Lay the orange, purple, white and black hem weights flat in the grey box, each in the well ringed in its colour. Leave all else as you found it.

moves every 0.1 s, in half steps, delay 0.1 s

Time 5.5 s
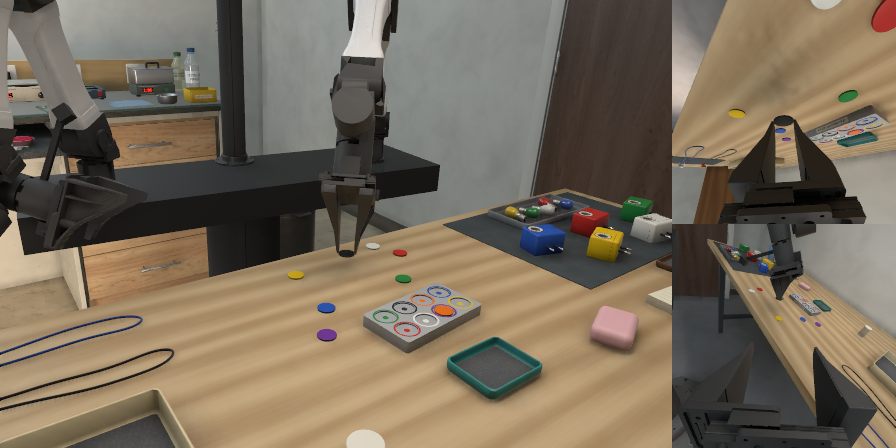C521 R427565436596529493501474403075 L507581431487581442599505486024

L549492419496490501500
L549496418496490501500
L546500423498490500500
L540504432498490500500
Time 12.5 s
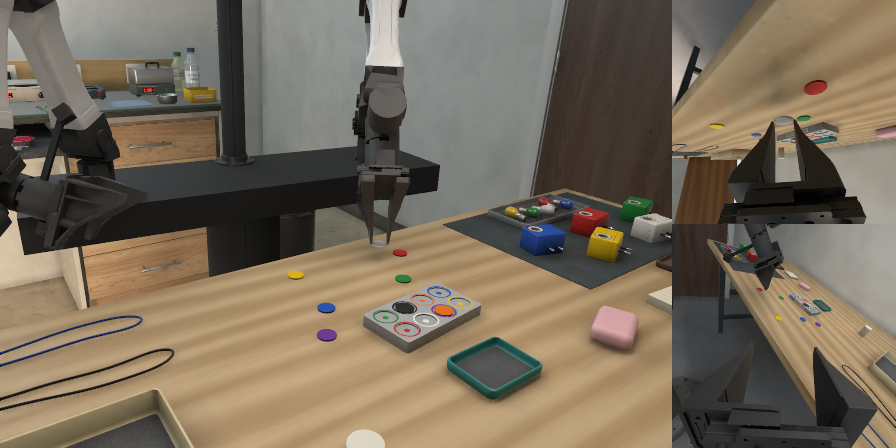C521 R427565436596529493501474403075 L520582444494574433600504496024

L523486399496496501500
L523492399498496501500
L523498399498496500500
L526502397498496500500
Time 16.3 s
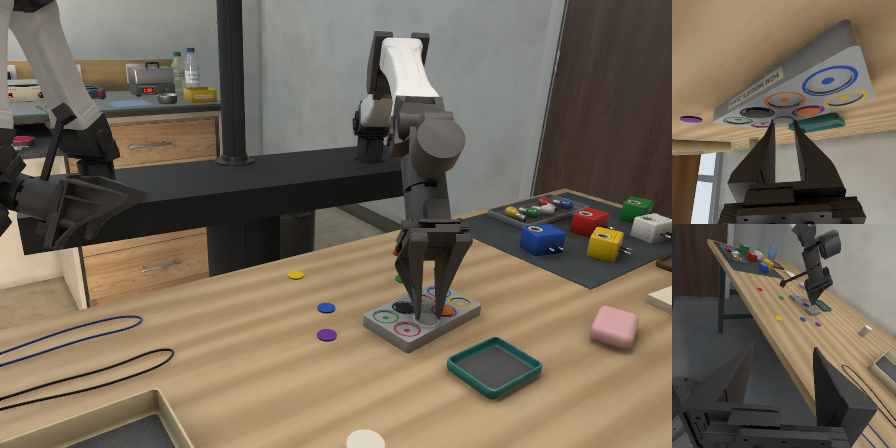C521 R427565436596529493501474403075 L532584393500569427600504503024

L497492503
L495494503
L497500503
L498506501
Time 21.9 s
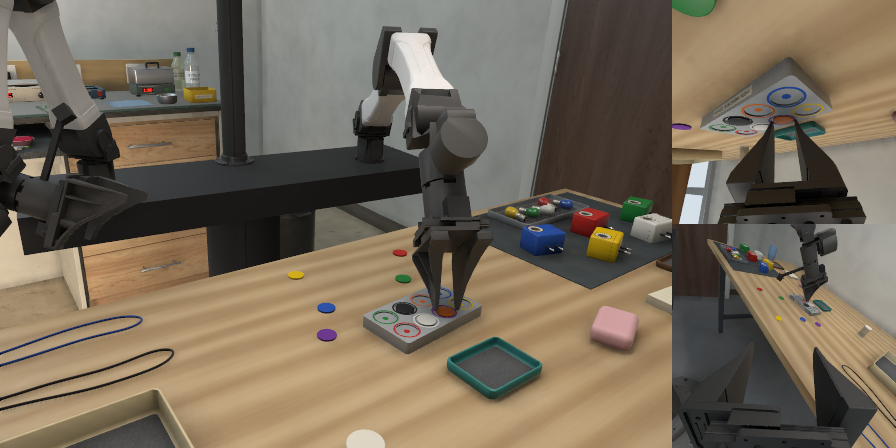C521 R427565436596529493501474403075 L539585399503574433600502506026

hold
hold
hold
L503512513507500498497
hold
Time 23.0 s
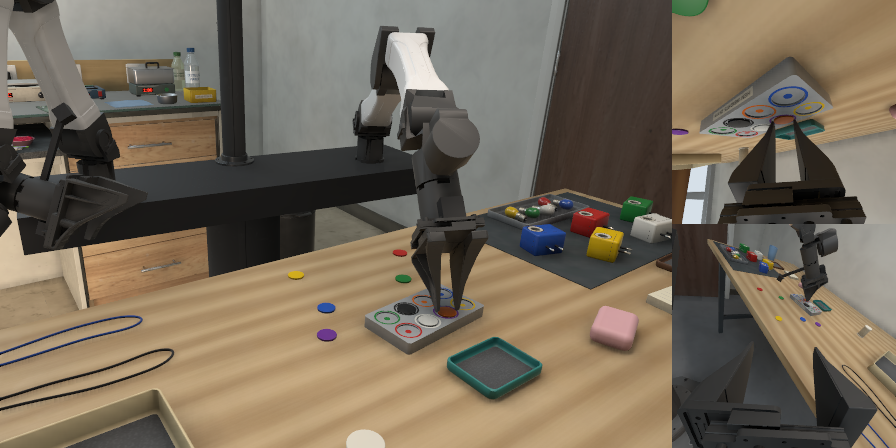C521 R427565436596529493501474403075 L540585398506574433600498507023

L501512513505500514500
L497510512505498512500
L491512510506498508500
L486510507
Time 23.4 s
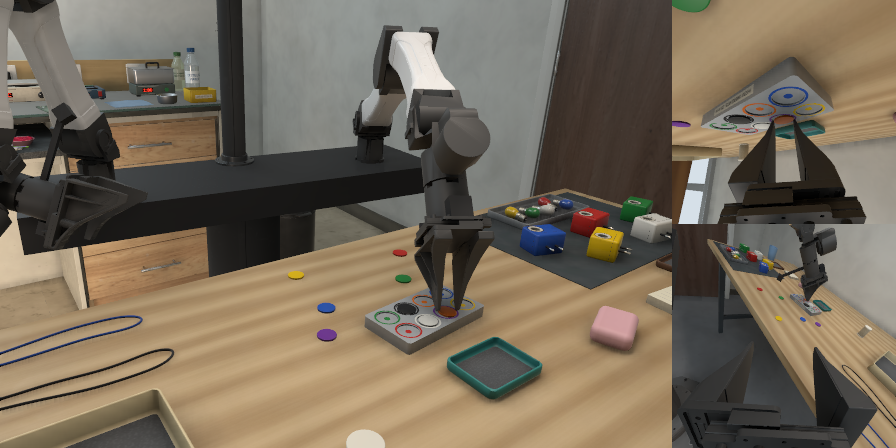C521 R427565436596529493501474403075 L539585398501573432600505506023

L488508505
L488506505
L489500503
L494496500
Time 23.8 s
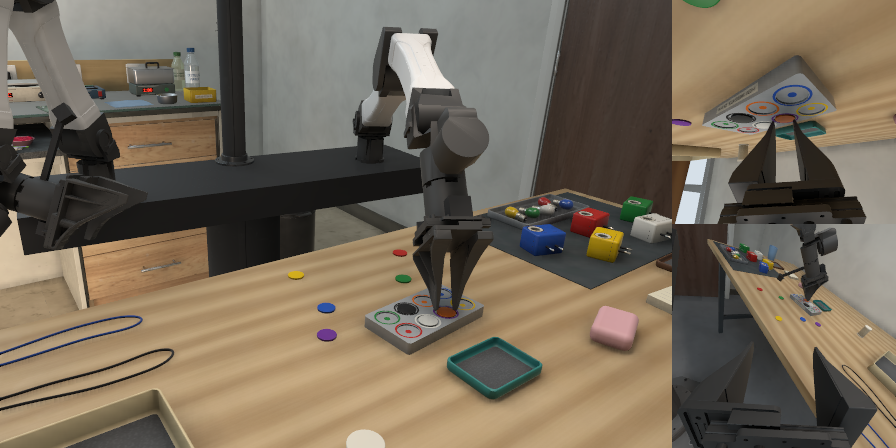C521 R427565436596529493500474403075 L537585398500575433600506507023

L498494500
hold
hold
hold
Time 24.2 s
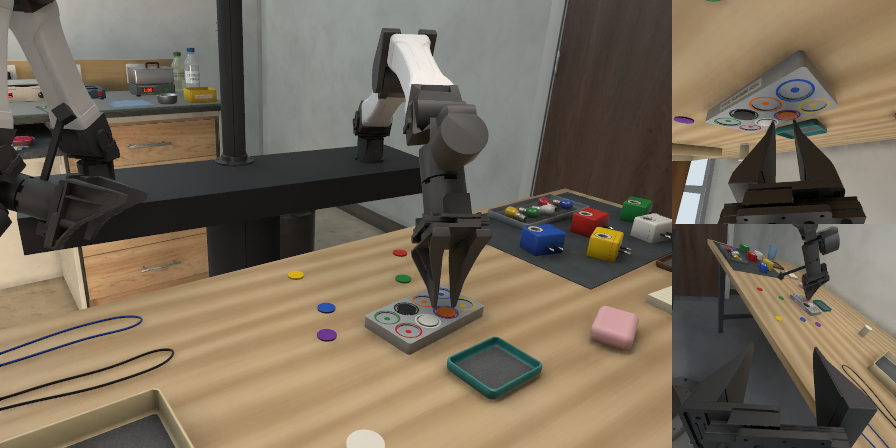C521 R427565436596529493501474403075 L537583398500575434600506507023

L493502513506502501489
L485500525510502500500
L481498536513502499500
L476498537513504499500
L482504531511504499500
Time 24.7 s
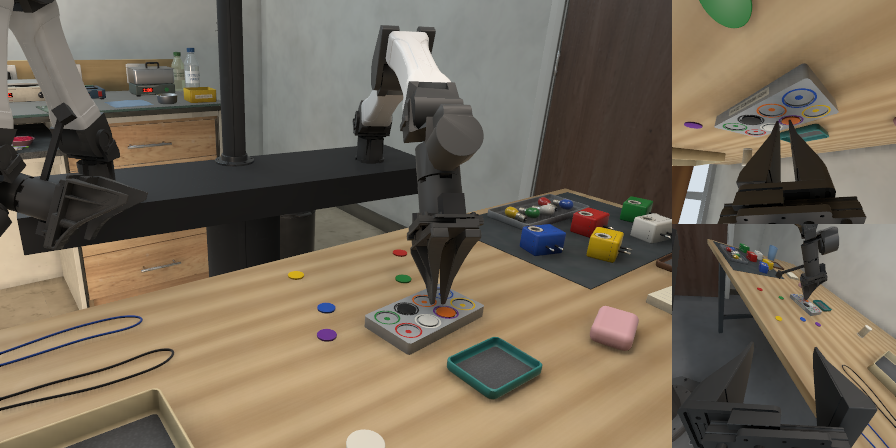C521 R427565436596529493501474403075 L535584402500578438600505506012

L488510522508502500500
L493512511
L497512503
L500508500
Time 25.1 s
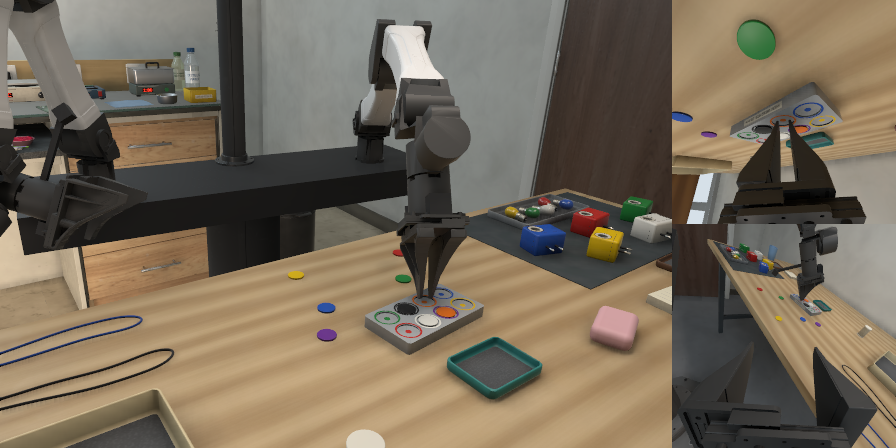C521 R427565436596529493500474403075 L533585406499582442600505505012

hold
hold
hold
L500506510504500499500
L498506516506500500500
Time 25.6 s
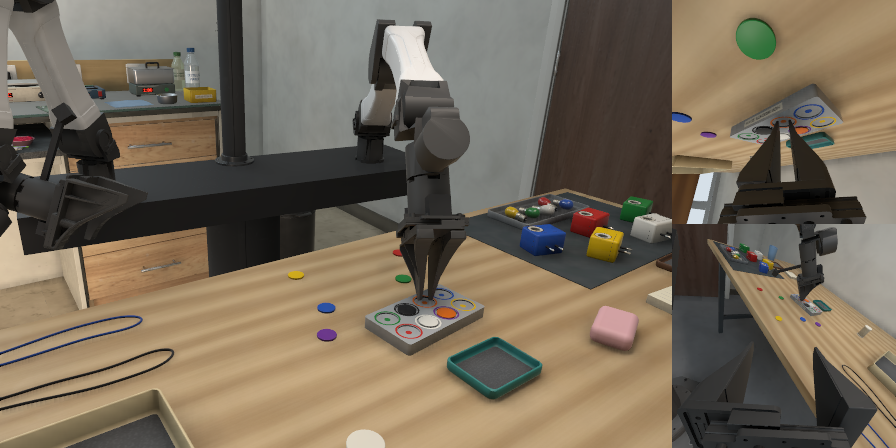C521 R427565436596529493501474403075 L533586406499581442600505505012

L497508528510500500500
L497510538512500501500
L495512544514500501500
L495512546516500502500
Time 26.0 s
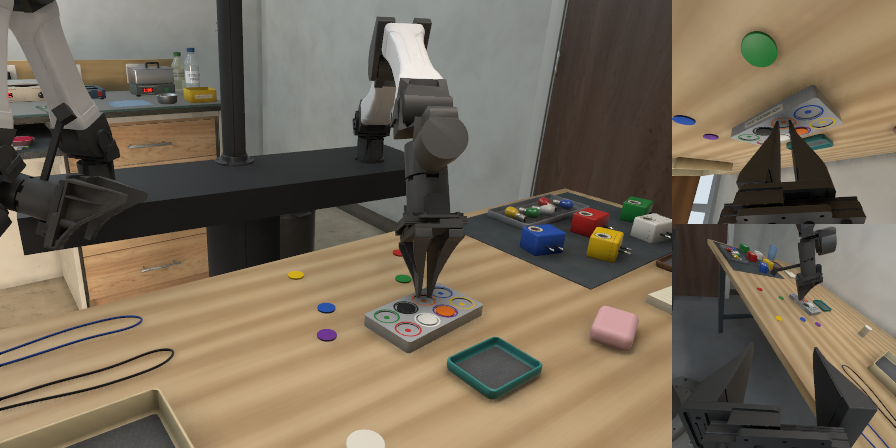C521 R427565436596529493501474403075 L532586408499582443600505505012

L495512544516500500500
L493512544516500500500
L495512538514500501500
L496510532
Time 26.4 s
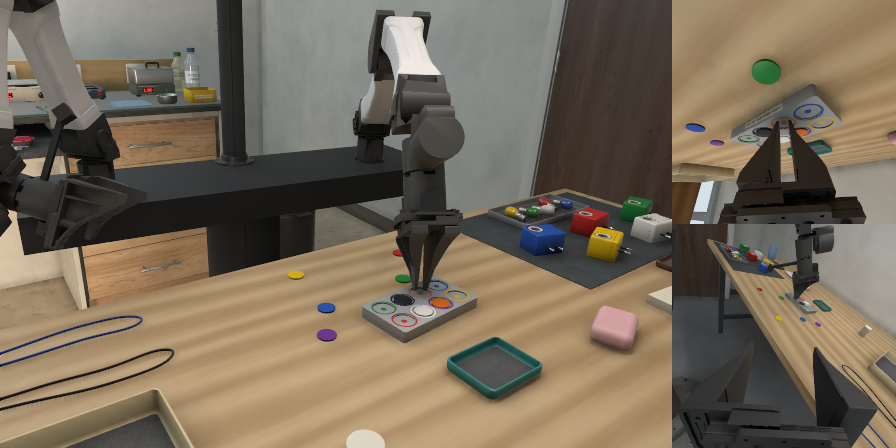C521 R427565436596529493501474403075 L532586414499585447600505505012

L496502524
L500492518510500500519
L505484503506498501500
L512482486502498500500
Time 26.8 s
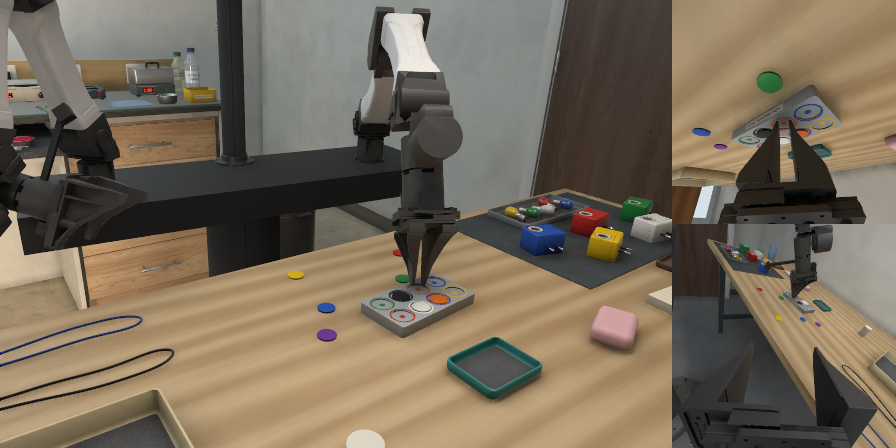C521 R427565436596529493501474403075 L532585416498587450600505505023

L519488472496496499500
L528494464494496500500
L524498469496496501500
L520502476
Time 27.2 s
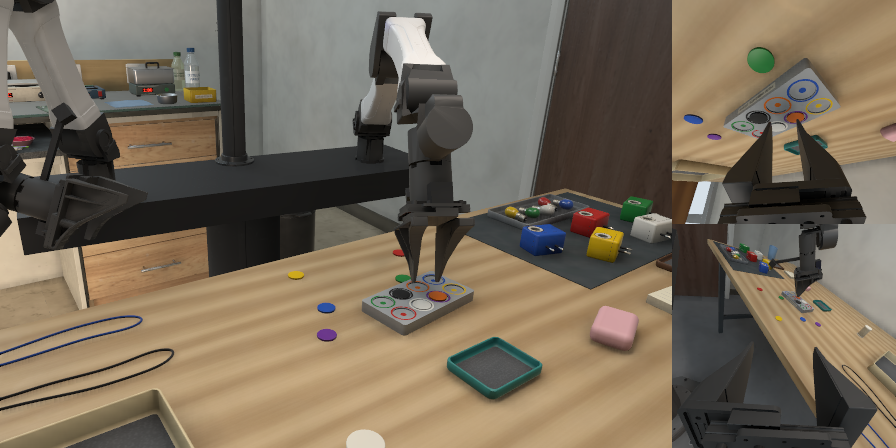C521 R427565436596529493501474403075 L535582412499586449600505507031

L511502488500498500500
hold
hold
L504510501502500500500
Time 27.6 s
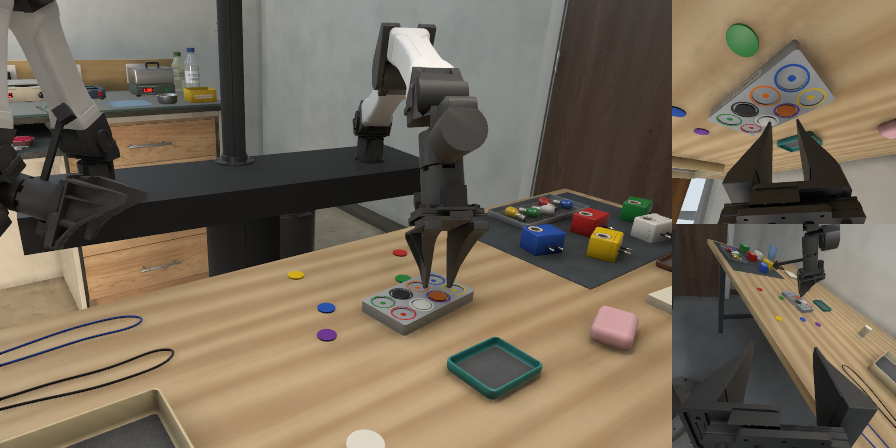C521 R427565436596529493501474403075 L538582408500585447600505508031

L508518502504500501500
L509520504
L508516502504500501500
L504512501
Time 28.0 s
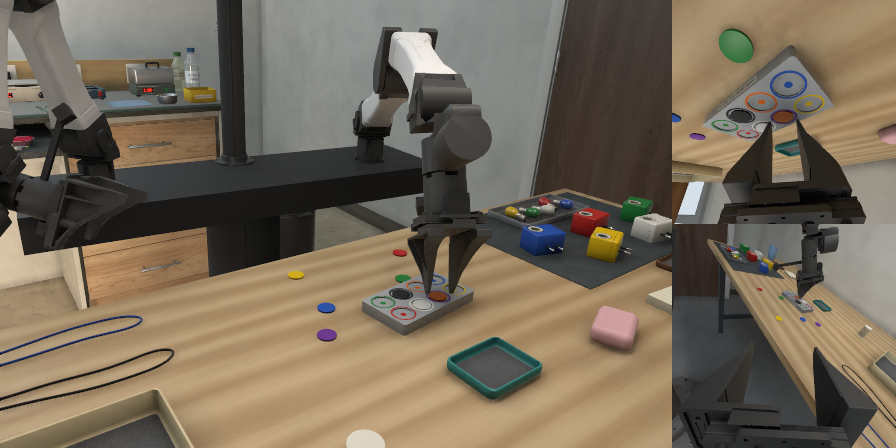C521 R427565436596529493501474403075 L539585409500586449599505509031

L502510500
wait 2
L503506505
L504506507502502500495
L504508509
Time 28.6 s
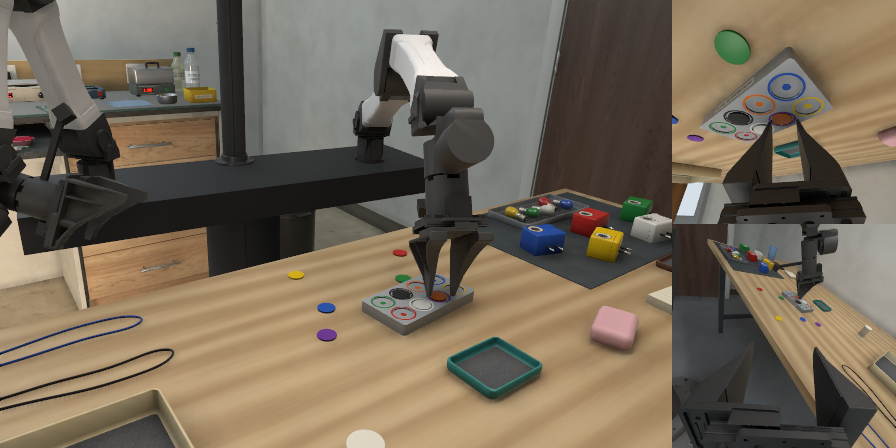C521 R427565436596529493501474403075 L539585408500586449599506509031

L504508509502500500500
hold
hold
L504510509505500495500
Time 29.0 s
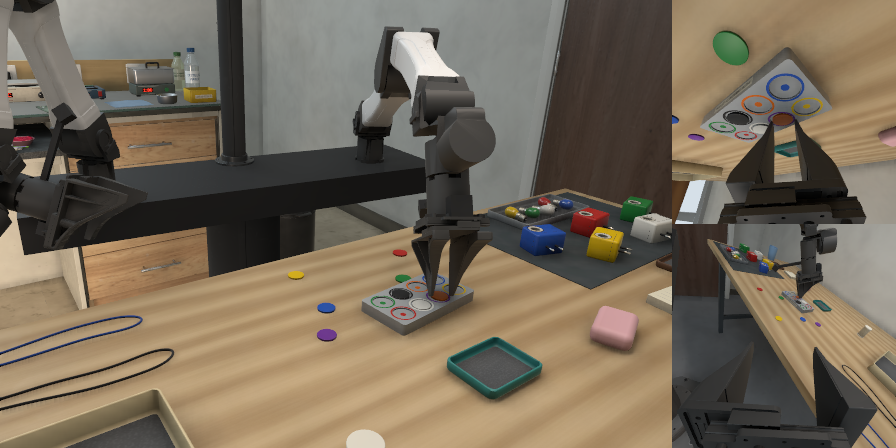C521 R427565436596529493501474403075 L540585408499585448599506508026

L504510509505500489500
L506510510505500487500
L508510510505498487500
L506510510507498489497
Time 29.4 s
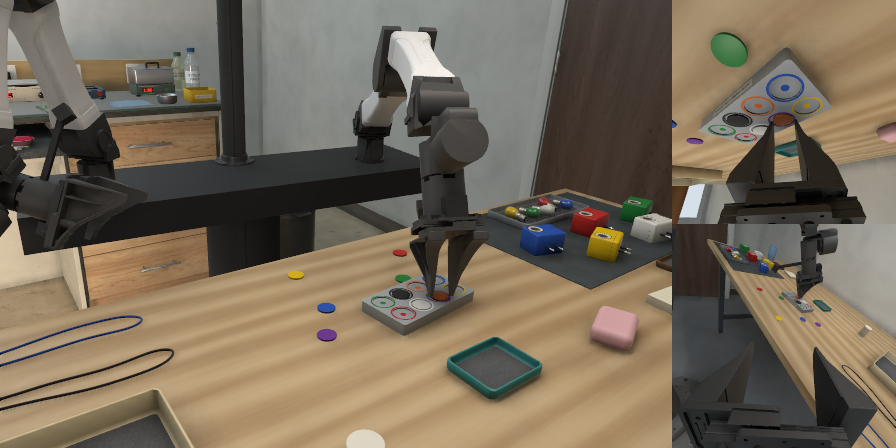C521 R427565436596529493501474403075 L539586408503585448600501508026

hold
hold
L506508510505500497500
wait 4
L502500507
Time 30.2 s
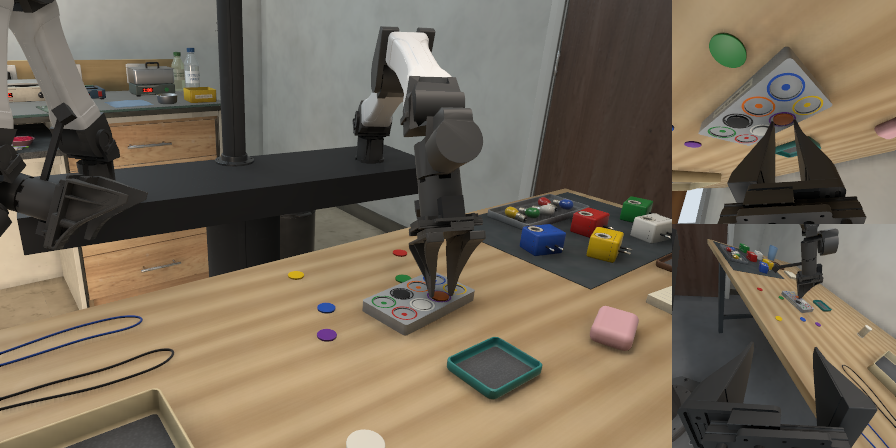C521 R427565436596529493500474403075 L540586408506586448600499508024

L500492502
L498484501504500499500
L499486506
L500490506502500500500
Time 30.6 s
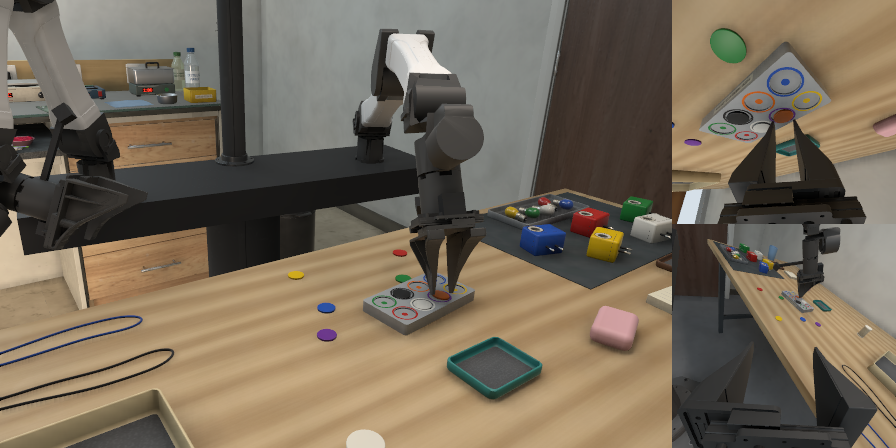C521 R427565436596529493501474403075 L539584408506586450600498508023

hold
hold
L500500500
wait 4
L500500500501500504508
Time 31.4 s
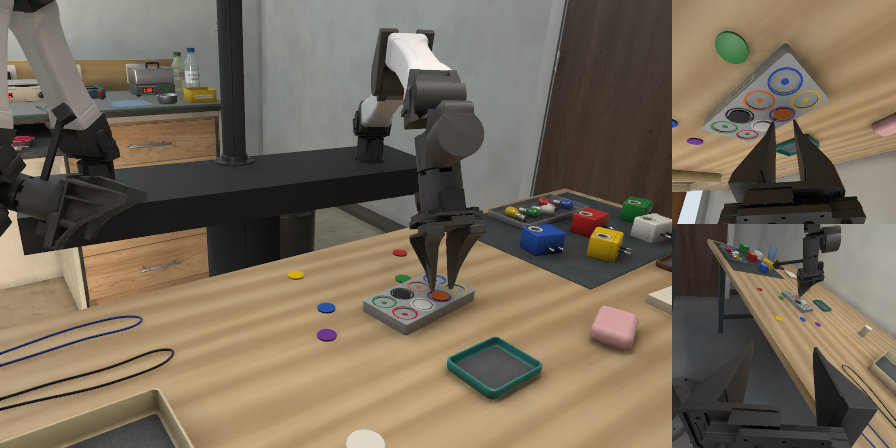C521 R427565436596529493501474403075 L539583409505587450600498508023

L502502500502500509500
L500506500503500511500
L501510502503498511500
L501512502
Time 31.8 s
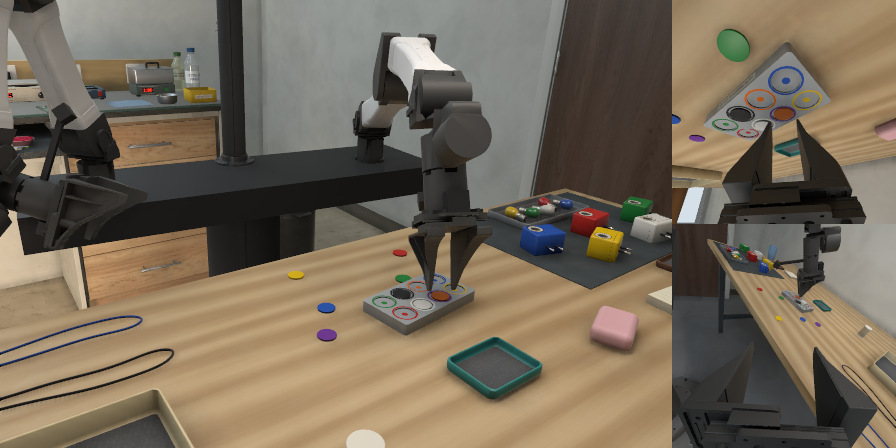C521 R427565436596529493501474403075 L539584409501587451600503508031

L500512502
L500510502501500502500
L502510500
hold
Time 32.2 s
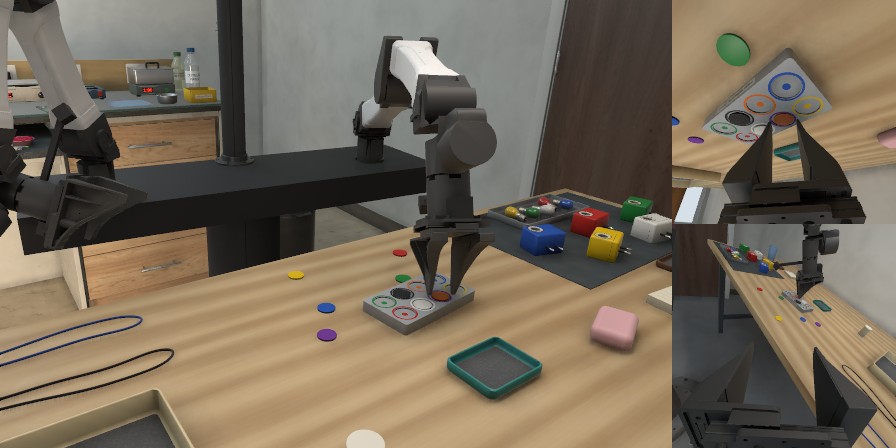C521 R427565436596529493501474403075 L539586409499588452599506509031

hold
hold
L503506503
L505506503502500500495
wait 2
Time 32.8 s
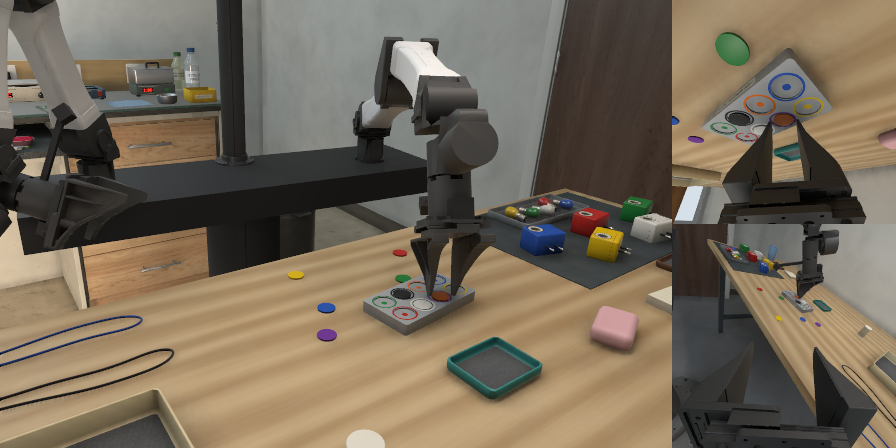C521 R427565436596529493501474403075 L540586409499588452599506509031

hold
hold
L503506505501500496500
L502508507502500490500
L502510509505500487500
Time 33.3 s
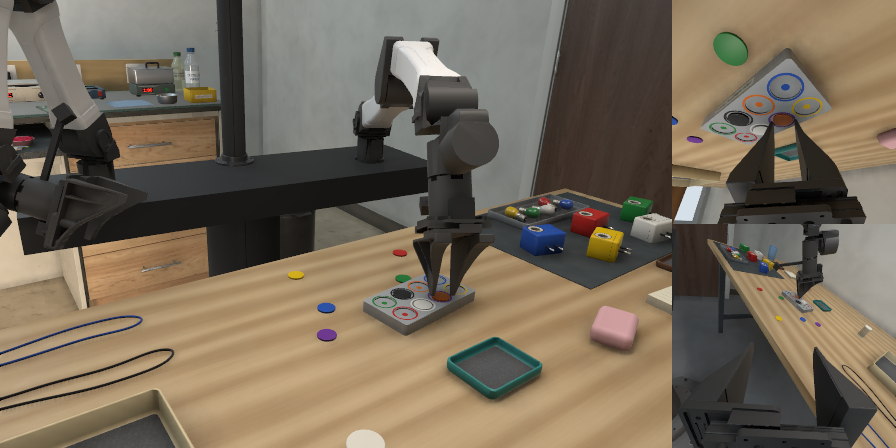C521 R427565436596529493501474403075 L540586409500587451599505509026

L506510510506500485500
hold
hold
hold
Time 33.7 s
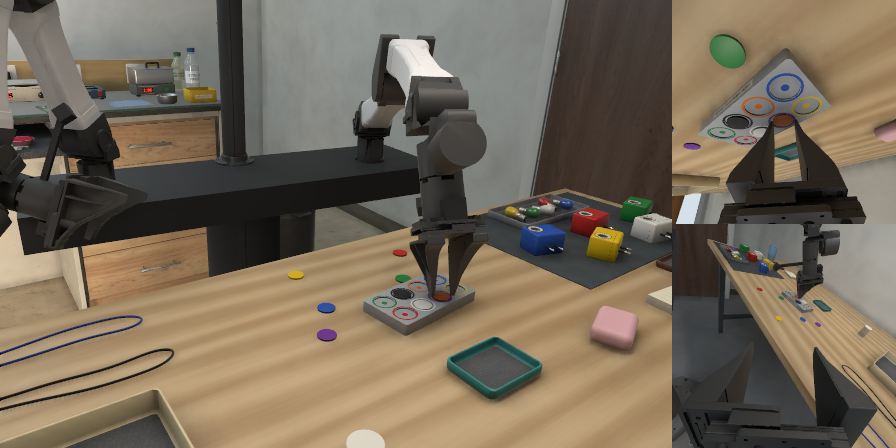C521 R427565436596529493501474403075 L540586409505587452600499508026

L504508509506500500497
L504508509
hold
hold
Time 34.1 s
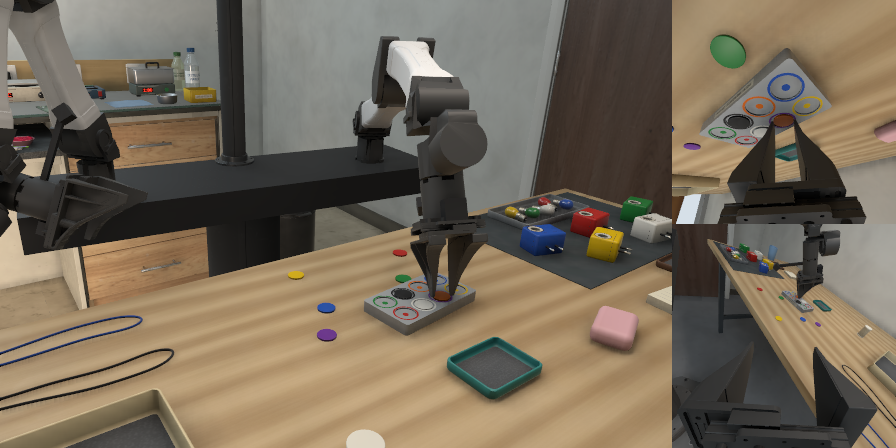C521 R427565436596529493501474403075 L540586409505588452600499508024

L498506508
L495504505
L497498503
L498490501502498500500
L497484505501500502500
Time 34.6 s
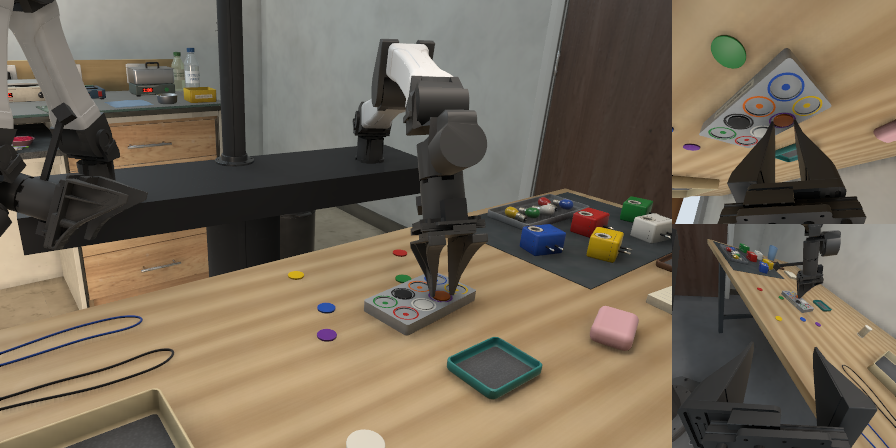C521 R427565436596529493501474403075 L539586409505588453600499508024

L491484510501502504500
L476482521499504506500
L469484532496504507500
L472492530496502507500
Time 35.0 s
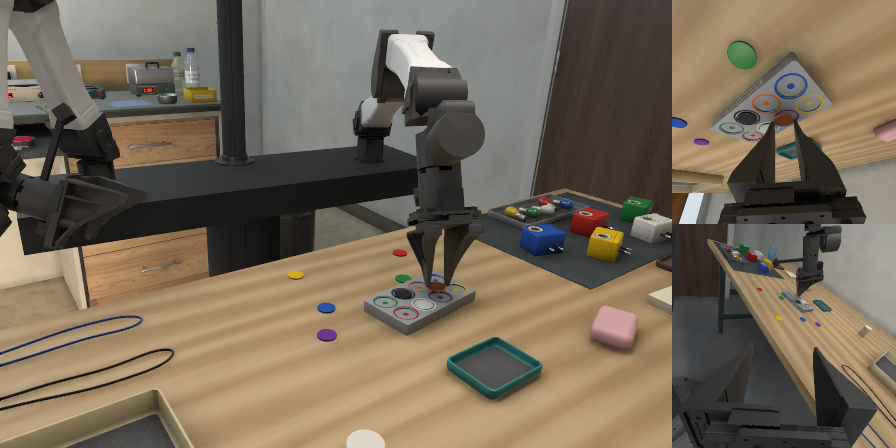C521 R427565436596529493501474403075 L536583412502589454600502507024

L481502520497502505500
L489506512
hold
hold
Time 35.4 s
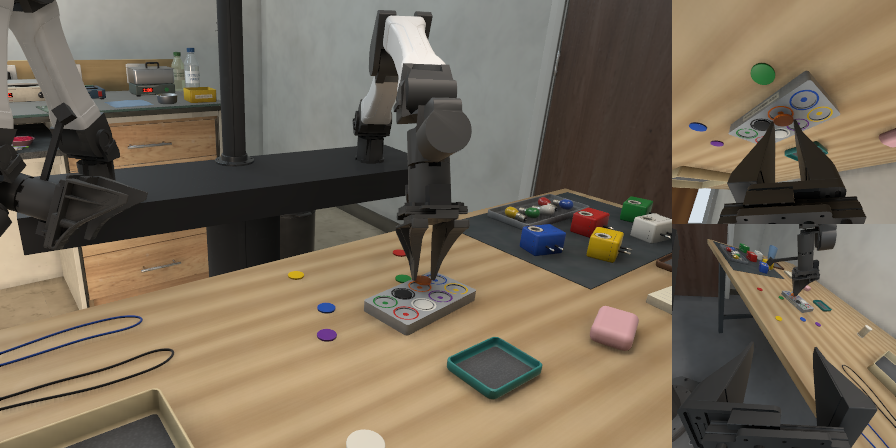C521 R427565436596529493501474403075 L533583416499588453600505506024

hold
L497502497498500501500
L497506497
L497508497
L497506497498502501500
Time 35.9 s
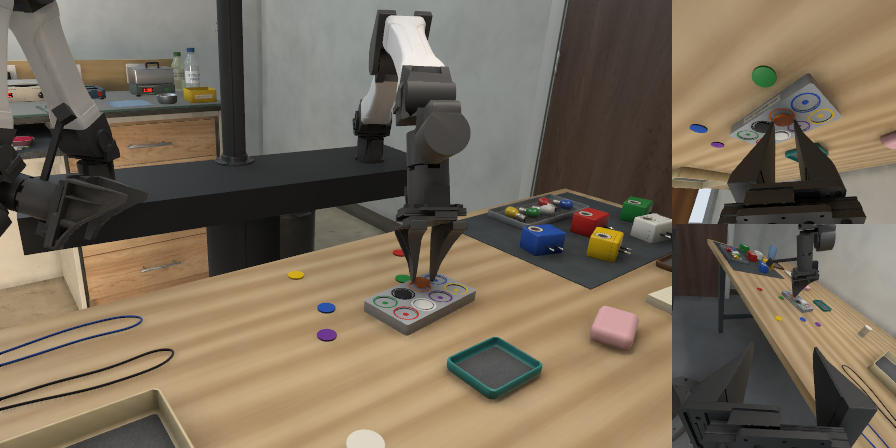C521 R427565436596529493501474403075 L533584416498588452600505506024

L497504497
L496506499
L499502498500500500500
hold
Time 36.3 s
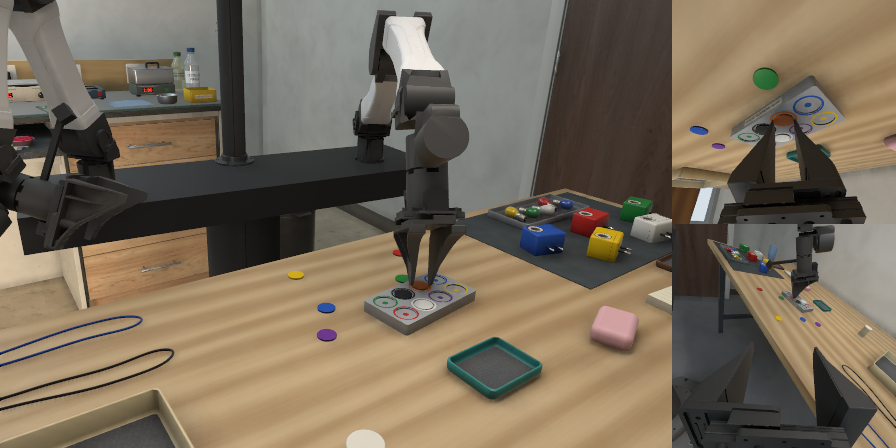C521 R427565436596529493500474403075 L532585416498588452600506505024

hold
hold
L500502502
L499502504
L499504506
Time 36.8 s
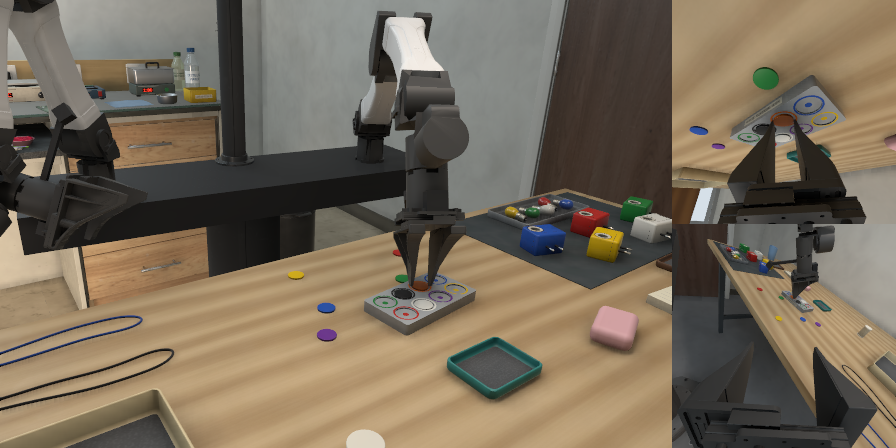C521 R427565436596529493501474403075 L532585415498587452600505505024

L500508506
hold
hold
L499506506502500500507
hold
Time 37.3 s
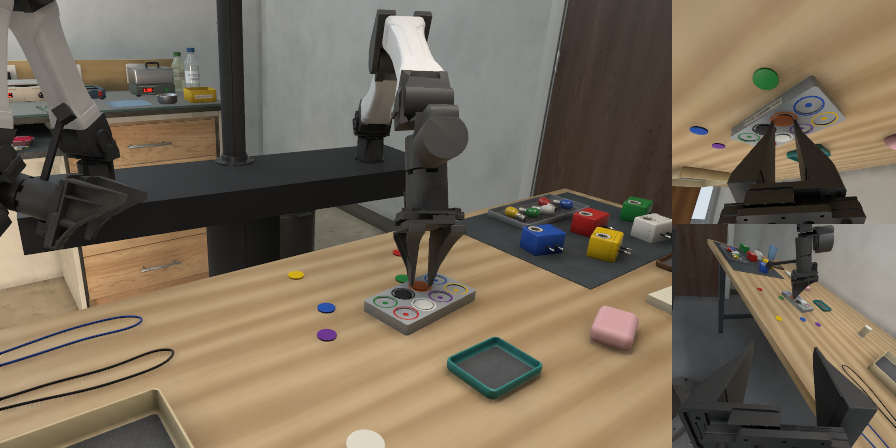C521 R427565436596529493501474403075 L532586415498587451600505505024

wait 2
L499506504
L499506498500500500500
L499506487498500500500
L498506477494500499500
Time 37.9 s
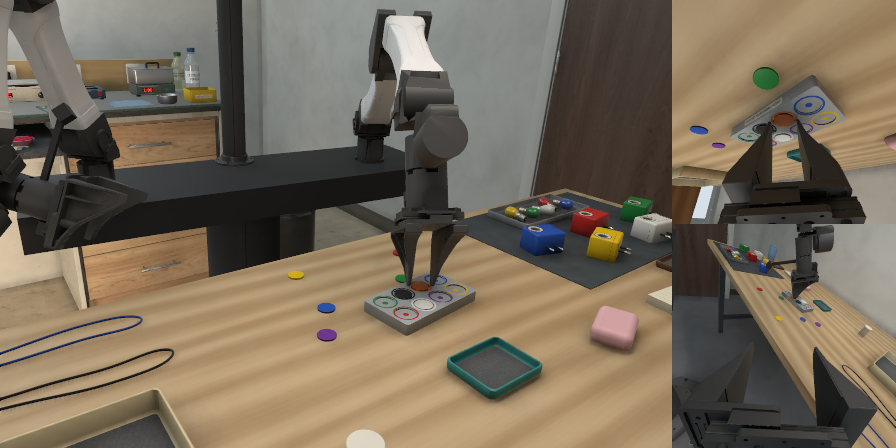C521 R427565436596529493501474403075 L532586415498587451600505505031

L498504468494500500500
L497504470494500500500
L496504474494500500500
L496504483
